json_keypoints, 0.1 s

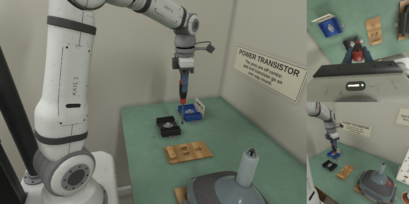R 466 244 988, 3 -1 -100, -24 -97 0, 31. Camera 189 -386 1285, 21 86 -47, 97 -24 -1
{"arm": {"points": [462.4, 245.1, 1108.0, 472.3, 268.6, 987.9, 459.7, 218.7, 988.2]}}

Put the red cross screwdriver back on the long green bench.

{"arm": {"points": [501.3, 198.6, 1109.1, 509.6, 221.8, 989.4, 514.4, 175.0, 989.9]}}
